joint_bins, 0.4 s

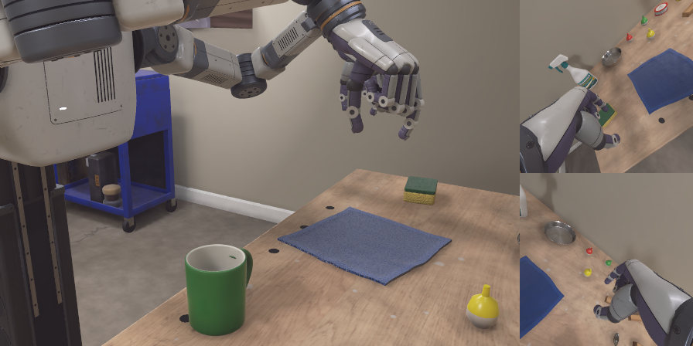R joints 102 9 -86 79 -114 85 -111, 626 47 257, -1 0 -100, 100 1 -1, 31, tips 15 15 124, 15 77 125, 6 43 74, -10 40 66, -21 39 60. L joints 11 71 16 115 74 -88 12, 464 435 206, -2 1 -100, -99 14 2, 34, tips 15 -11 125, 15 -76 126, 6 -44 75, -10 -40 66, -22 -39 60. Torso joints 716. Base. Camera 817 -603 404, -48 82 -31, 86 50 1

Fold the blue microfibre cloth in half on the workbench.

114 116 117 121 117 117 136 44 128 130 127 128 122 127 128 128 128 128 128 128 128 128 128 211 97 38 100 108 128 111 41 128 119 128 128 132 128 128 128 128 128 128 128 128 128 128 128 128 128 128
